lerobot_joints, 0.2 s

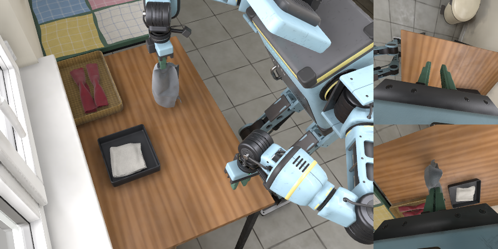R joints 128 41 -81 104 100 -102 -114, 493 -191 260, 1 1 -100, 3 100 1, 2. L joints 118 63 -87 128 86 -89 -24, 422 264 152, 10 -1 -100, 100 0 10, 25. Torso joints 380. Base. Camera 751 629 1148, -22 -52 -83, -92 39 0
{"right_j1.pos": 127.7, "right_j2.pos": 41.3, "right_j3.pos": -80.9, "right_j4.pos": 103.8, "right_j5.pos": 100.0, "right_j6.pos": -101.9, "right_j7.pos": -114.0, "right_grip.pos": 2, "left_j1.pos": 118.4, "left_j2.pos": 62.6, "left_j3.pos": -87.5, "left_j4.pos": 128.4, "left_j5.pos": 86.2, "left_j6.pos": -89.2, "left_j7.pos": -24.4, "left_grip.pos": 22, "t1.pos": 379.6, "forward.pos": 0.0, "left.pos": 0.0, "turn_left.pos": 0.0}

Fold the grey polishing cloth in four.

{"right_j1.pos": 127.2, "right_j2.pos": 41.7, "right_j3.pos": -80.9, "right_j4.pos": 104.1, "right_j5.pos": 100.2, "right_j6.pos": -101.9, "right_j7.pos": -115.2, "right_grip.pos": 0, "left_j1.pos": 118.4, "left_j2.pos": 62.6, "left_j3.pos": -87.5, "left_j4.pos": 128.4, "left_j5.pos": 86.2, "left_j6.pos": -89.2, "left_j7.pos": -24.4, "left_grip.pos": 22, "t1.pos": 379.7, "forward.pos": 0.0, "left.pos": 0.0, "turn_left.pos": 0.0}
